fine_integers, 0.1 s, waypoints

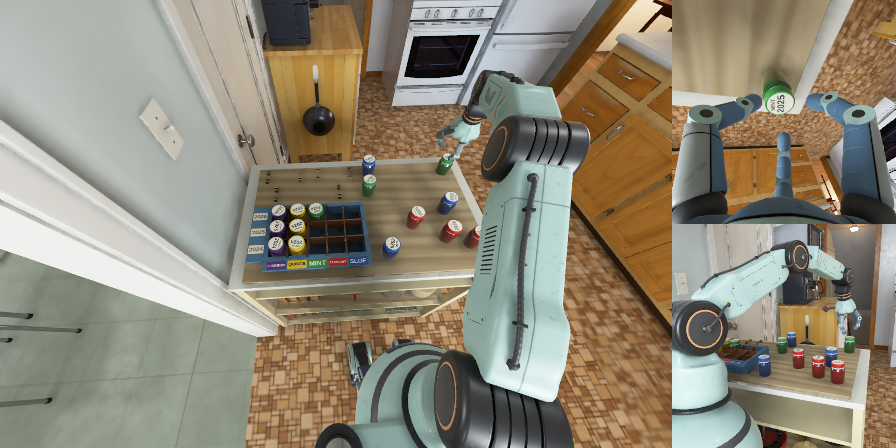R 677 -264 135, 23 -9 -97, 93 -25 25, 57, tips 0 -37 147, 32 18 147, -32 18 146. Base. Head -4 58. Camera 42 204 684, 53 -4 -85, -7 -100 0
67747,-26371,13501,23206,17668,1934,5741,0,-3664,14653,3200,1843,14655,-3165,1827,14642,0,0,0,-712,10116

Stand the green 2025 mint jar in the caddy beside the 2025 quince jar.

68272,-27481,13549,23102,17600,2006,5789,0,-3632,14652,3248,1821,14652,-3215,1871,14637,0,-45,4,-729,10098
